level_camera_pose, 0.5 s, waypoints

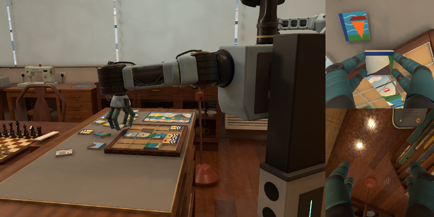R 557 131 1438, 0 100 0, -90 0 -43, 112, tips 19 -66 131, 19 66 131, -19 66 131, -19 -66 131. L -187 337 1164, -1 100 -1, 65 1 76, 50, tips 19 32 130, 19 -34 131, -19 -34 131, -19 33 131. Base. Camera 397, 0 22 97, 100 2 0
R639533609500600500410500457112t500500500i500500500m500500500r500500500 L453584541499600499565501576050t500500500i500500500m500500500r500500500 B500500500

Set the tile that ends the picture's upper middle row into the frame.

L479584555500600500600500500035t500487497i500520496m500520496r500480496
